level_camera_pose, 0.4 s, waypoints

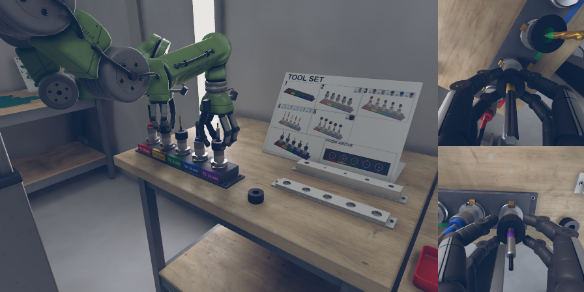R -13 309 785, 0 100 0, 79 0 -61, 34, tips 19 -25 146, 18 25 147, -18 25 146, -18 -25 146. L -197 308 948, 0 100 0, -17 0 -99, 21, tips 18 19 147, 18 -19 147, -18 -20 147, -18 19 147. Base. Camera 425, -1 38 93, 100 4 0
R497577446500600500579500439034t500500500i500500500m500500500r500500500 L451577487500600500483500401021t500500500i500500500m500500500r500500500 B500500500

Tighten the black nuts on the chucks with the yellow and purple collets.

R497577446500600500600500501018t500505500i500493499m500494499r500506499 L451577487500600500484500401003t500486493i500523489m500523489r500478490
